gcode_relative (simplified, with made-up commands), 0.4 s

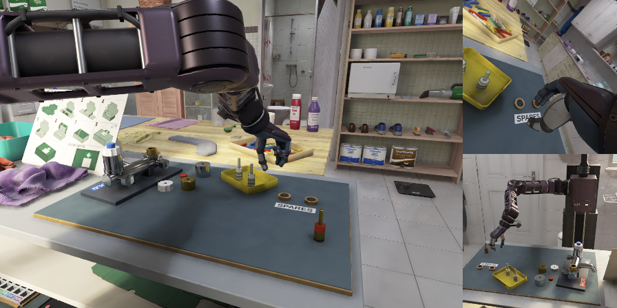R 564 -444 924, 5 -6 -100, 77 -63 7, 31, tips 12 17 104, 20 61 105, 6 61 105, -9 34 55, -18 33 50. Base. Camera -88 -573 1155, 90 32 -30, 34 -94 -1

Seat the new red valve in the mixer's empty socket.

G91 G1 X-66.9 Y-66.9 Z-6.9 A2.3 B1.6 C-15.5 S31.1
